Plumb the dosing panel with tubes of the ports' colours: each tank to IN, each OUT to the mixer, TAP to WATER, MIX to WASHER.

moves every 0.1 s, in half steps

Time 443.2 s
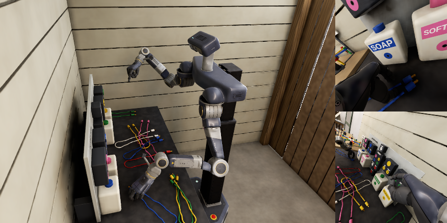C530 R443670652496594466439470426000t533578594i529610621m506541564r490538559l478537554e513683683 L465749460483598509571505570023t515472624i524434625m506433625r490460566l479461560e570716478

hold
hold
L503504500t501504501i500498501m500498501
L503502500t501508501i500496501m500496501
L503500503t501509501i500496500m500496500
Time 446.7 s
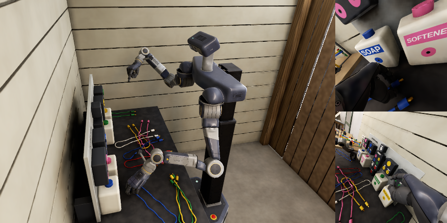C530 R443670652496594466439470426000t533578594i529610621m506541564r490538559l478537554e513683683 L459749468484598509572505570021t515471624i524436626m506435625r490460566l479461560e564717478

Li500506500m500505500
Lt500495500i500506500m500505500
Lt500501500i500501500m500505500
L503504500m500505500
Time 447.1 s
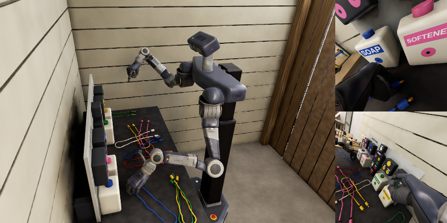C530 R443670652496594466439470426000t533578594i529610621m506541564r490538559l478537554e513683683 L459749468484598509572505570012t515468625i524440626m506442625r490460566l479461560e564717478

Lm500505500
Lm500505500
Lt500494499i499504499m500502499
Lt501485496i499508497m499504497r500500498l500500498
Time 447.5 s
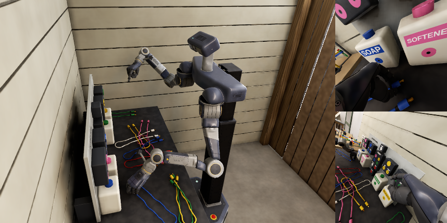C530 R443670652496594466439470426000t533578594i529610621m506541564r490538559l478537554e513683683 L459749468484598509572506570011t515469625i524442626m507444625r490460566l478461559e564717478

Lt502478492i498511496m499507495r500500497l501500497
Lt502478492i498511496m499509496
L502502499t502478492i498511496r500500497l501499497
L502498499r500500497
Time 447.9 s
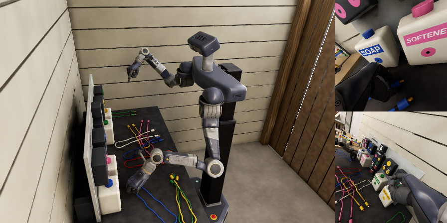C530 R443670652496594466439470426000t533578594i529610621m506541564r490538559l478537554e513683683 L459749468484598509572505570008t515467624i524442625m506445625r490460562l479460556e564717478

L504492499m500509496l500500498
L503478500t502482494i498510497m500508496r500500497l500500498
L502466499t502485495i498509497m500507497l500500498
L502456499r500499497l500499498e490486477
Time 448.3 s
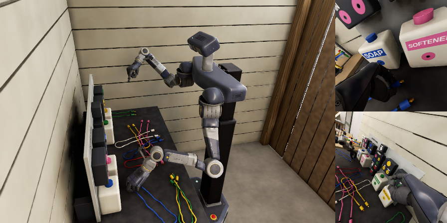C530 R443670652496594466439470426000t533578594i529610621m506541564r490538559l478537554e513683683 L459744468484598510572505570009t515467624i524442626m507444625r490460559l479460553e563716477

L502450499t502484495l500499498e488482474
L503458500e487486479
L503470500r499499498l500499499
L502484499
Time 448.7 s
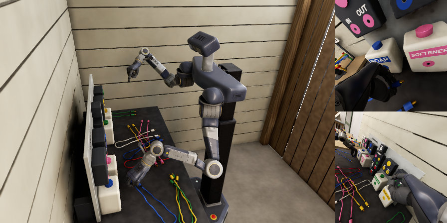C530 R443670652496594466439470426000t533578594i529610621m506541564r490538559l478537554e513683683 L459736468484598509572505570009t515467624i524443626m507444625r490459557l478459552e561713472

hold
Lr500498499
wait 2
L503500495502498499500
L505500488506494498500
